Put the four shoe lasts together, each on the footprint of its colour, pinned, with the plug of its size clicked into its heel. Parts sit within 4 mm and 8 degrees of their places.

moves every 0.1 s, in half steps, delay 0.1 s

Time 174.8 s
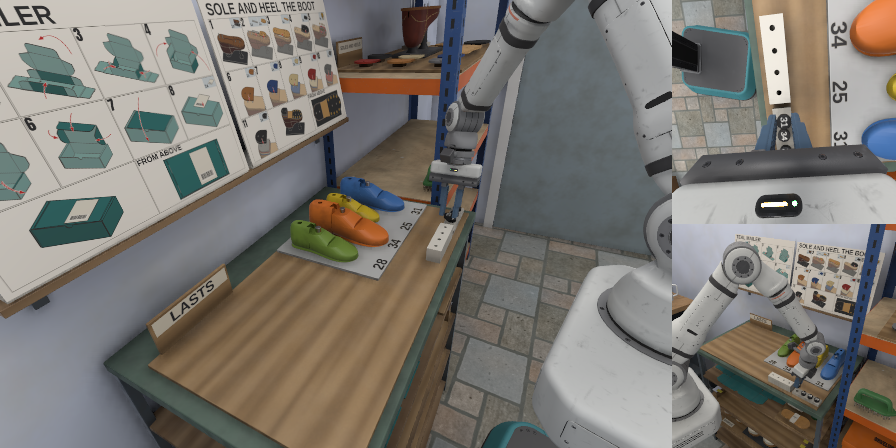C531 R561610441487597477414500551021e589483398

R431452554500550500500
R414468569500560500500
R408478575500566500500
R408484577500568500500
R406490576501570502500
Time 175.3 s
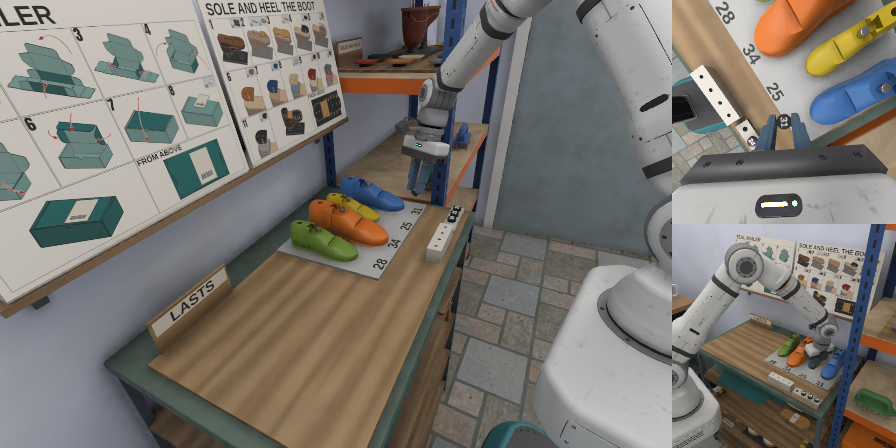C531 R540600457478597486450502587021e584484398

R408492577501570502500
R408492577501570502500
R406494579503570501500
R409496576502568499500
R419498570500562500500
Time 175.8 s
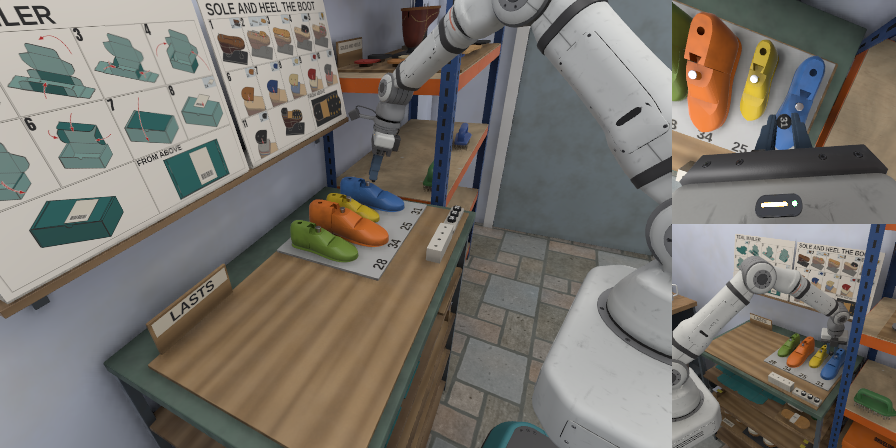C531 R515598478475597502513501599021e573495405

R432502561501554502500
R452508543503538501500
R472510524503522501500
R489506512501510502500
hold
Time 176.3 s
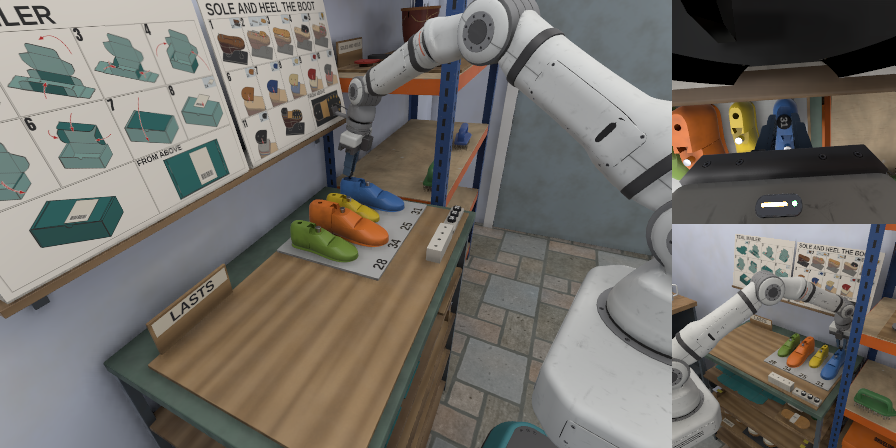C531 R501599490478597512548500588021e563508410

hold
hold
R502500499
R502504499
R502506499
R500510500
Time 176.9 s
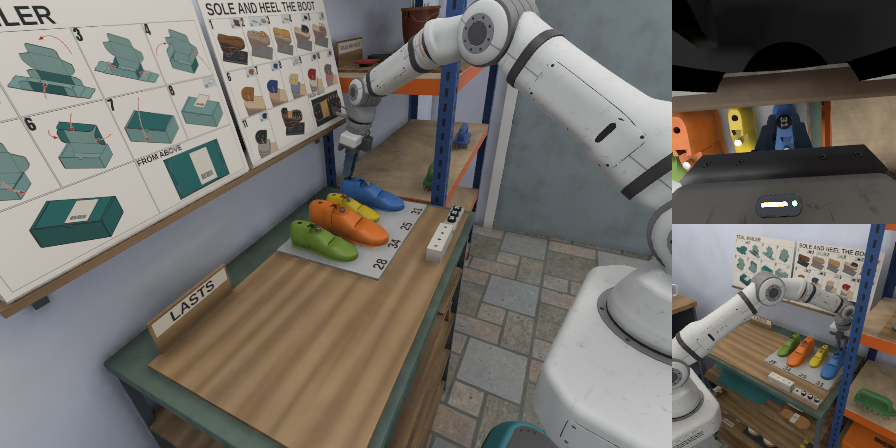C531 R501600490477597512548501588021e563509411

R500510500
R500510500500500500510
R500506500
hold
hold
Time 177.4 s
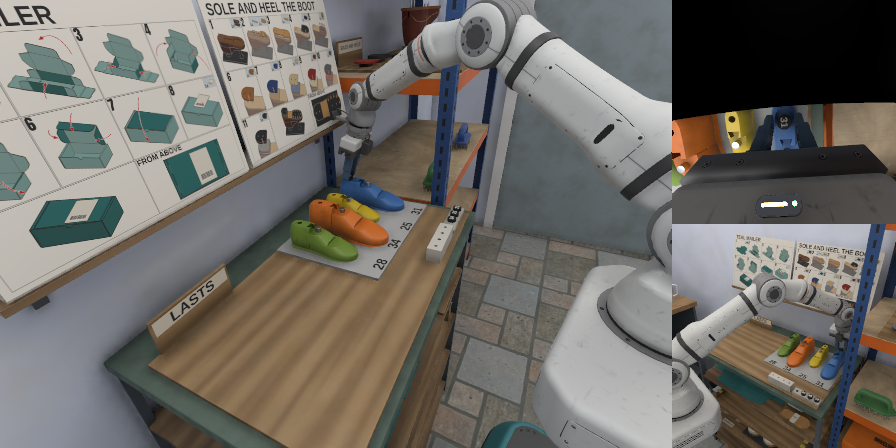C531 R501602490477597511548501588031e562510411

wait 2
R500490500
R500482500
R496486501
R492496503
hold
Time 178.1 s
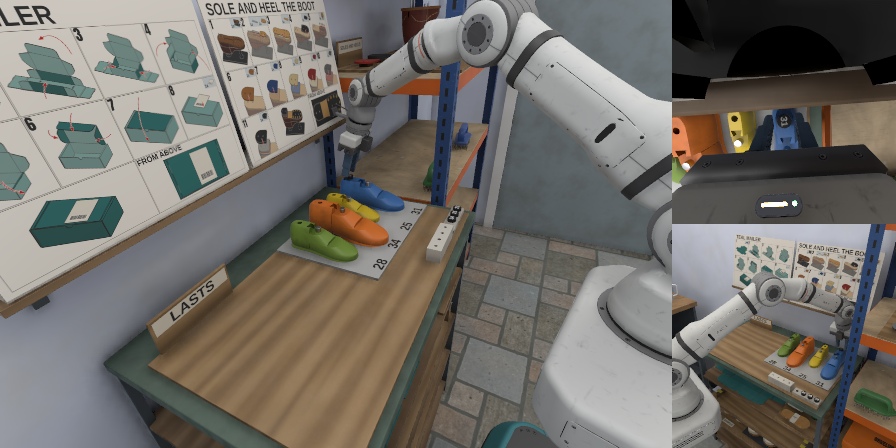C531 R501600490477597512548501588031e562509411

hold
R500498500
R498498501500500500470
hold
hold
